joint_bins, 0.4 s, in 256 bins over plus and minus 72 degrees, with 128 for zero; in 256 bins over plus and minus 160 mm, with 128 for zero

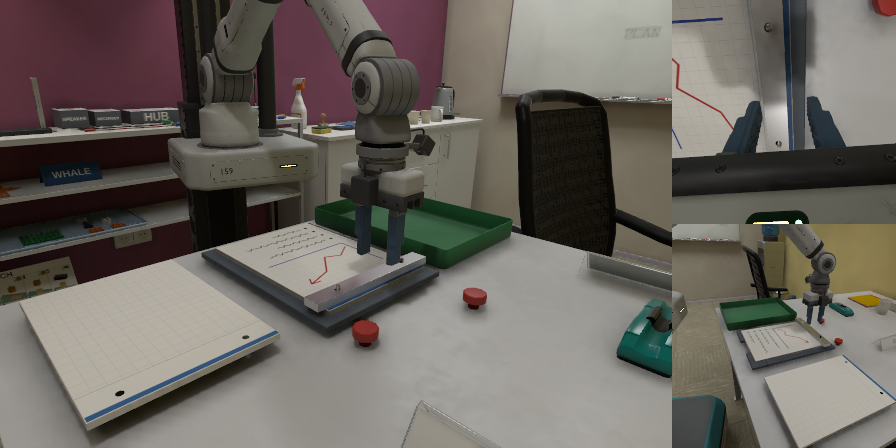R joints -3 52 80 0 48 75, 700 37 80, 1 0 -100, 95 30 1, 44. Torso joints 486. Base. Camera 1187 -293 318, -83 45 -32, 47 88 1

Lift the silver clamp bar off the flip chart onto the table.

128 131 131 128 122 132 101 128 128 128 128
